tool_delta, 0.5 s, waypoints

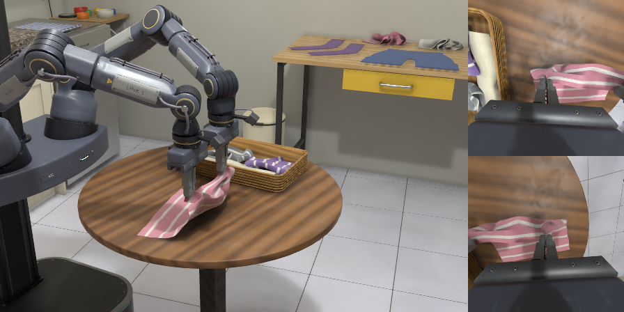R -108 620 1251, 0 100 0, -45 0 -89, 2. L -32 620 1395, 0 100 0, -45 0 -89, 2. Camera 731, 0 39 92, 100 0 0

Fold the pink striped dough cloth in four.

R506501503500500500498 L505500503500500500498
